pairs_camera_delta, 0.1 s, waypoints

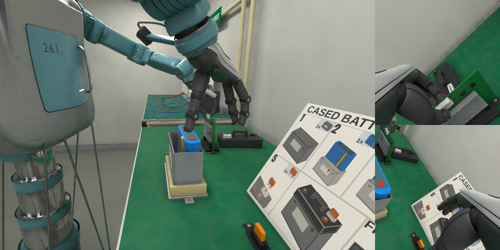R 52 -7 369, -2 96 27, 83 -13 54, 96, tips 15 -12 123, 21 106 124, 4 106 125. L 93 -48 892, 1 96 27, -99 6 -16, 16, tips 15 -31 124, 21 -60 125, 4 -63 125. Base. Camera 345, 2 -96 -27

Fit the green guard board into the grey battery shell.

L: position x=+0 y=+0 z=+0 rotation rx=+0.0 ry=-0.1 rz=-0.1 grip=-7 thumb thumb_x=+0 thumb_y=-4 thumb_z=+0 index index_x=+0 index_y=+3 index_z=+0 middle middle_x=+0 middle_y=+5 middle_z=+0 | base forward=+0 left=+0 turn_left=+0.0
